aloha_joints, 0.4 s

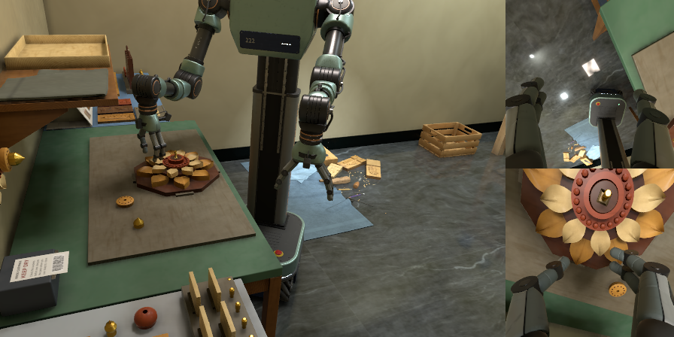R joints 20 11 89 11 -109 -61, 515 -307 115, 0 0 -100, 49 87 0, 59, tips 0 -39 146, 12 37 146, -12 37 146. L joints 51 0 47 0 -98 90, 657 236 160, 0 0 -100, 0 -100 0, 126, tips 0 75 145, 12 -74 147, -12 -74 147. Torso joints 772. Base. Camera 1622 306 720, -86 -20 -47, -25 97 5
[0.888, -0.001, 0.820, -0.002, -1.707, 1.572, 1.00, 0.000, 0.075, 0.145, 0.012, -0.074, 0.147, -0.012, -0.074, 0.147, 0.345, 0.193, 1.558, 0.192, -1.904, -1.059, 0.46, 0.000, -0.039, 0.146, 0.012, 0.037, 0.146, -0.012, 0.037, 0.146, 0.772, 0.000, 0.000, 0.000]

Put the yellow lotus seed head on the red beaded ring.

[0.871, -0.001, 0.858, -0.002, -1.725, 1.572, 1.00, 0.000, 0.075, 0.145, 0.012, -0.074, 0.147, -0.012, -0.074, 0.147, 0.335, 0.197, 1.577, 0.197, -1.911, -1.055, 0.47, 0.000, -0.039, 0.146, 0.012, 0.037, 0.146, -0.012, 0.037, 0.146, 0.773, 0.095, 0.013, 0.084]
